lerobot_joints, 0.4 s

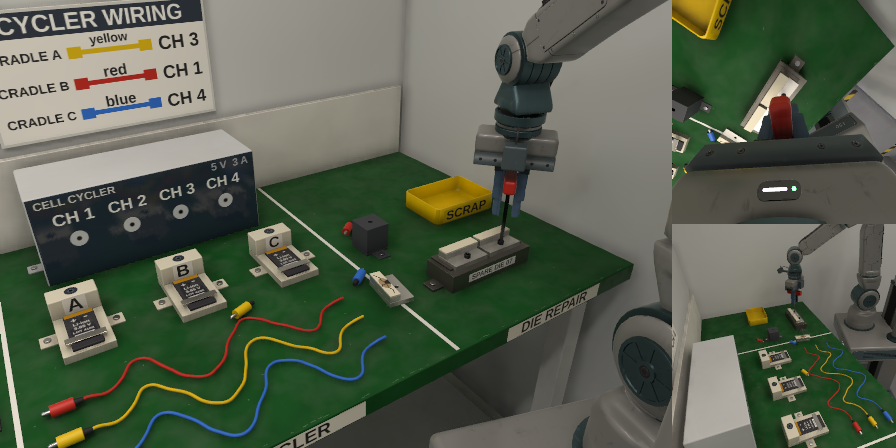R joints -5 1 -6 123 0 55 31, 418 -2 105, 0 0 -100, -53 -85 0, 17. Torso joints 366. Camera -254 433 489, 85 -21 -47, -25 -97 -2
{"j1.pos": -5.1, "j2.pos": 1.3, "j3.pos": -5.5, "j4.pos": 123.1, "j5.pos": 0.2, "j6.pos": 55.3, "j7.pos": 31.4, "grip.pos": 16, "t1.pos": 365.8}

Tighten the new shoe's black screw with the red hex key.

{"j1.pos": -5.9, "j2.pos": 1.7, "j3.pos": -6.2, "j4.pos": 123.1, "j5.pos": 0.2, "j6.pos": 55.0, "j7.pos": 84.7, "grip.pos": 0, "t1.pos": 365.7}
